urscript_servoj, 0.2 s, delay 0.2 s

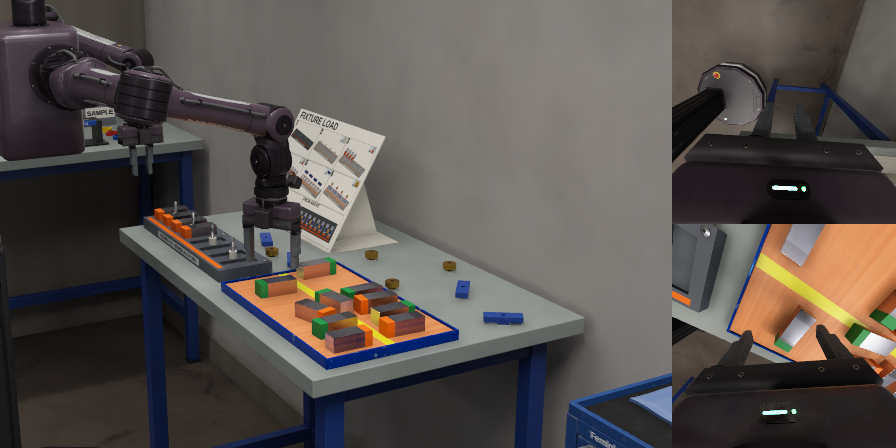R joints 109 84 -124 98 -74 0 -113, 393 -476 67, 0 1 -100, 59 -81 -1, 91. L joints 116 68 -131 117 -71 1 46, 394 319 88, 0 0 -100, 100 0 0, 29. Torso joints 789. Base. Camera -495 -2339 744, 47 84 -28, 87 -49 0
servoj([1.9010, 1.4675, -2.1678, 1.7120, -1.2979, 0.0029, -1.9643]) # right
rq_move(43) # right
servoj([2.0179, 1.1954, -2.2827, 2.0507, -1.2351, 0.0103, 0.8014]) # left
rq_move(189) # left
set_torso([0.789])
set_base([0.000, 0.000, 0.0000])

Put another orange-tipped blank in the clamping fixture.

servoj([1.8203, 1.4537, -2.1386, 1.3133, -1.2605, 0.1089, -2.0614]) # right
set_base([0.000, 0.000, 0.0002])
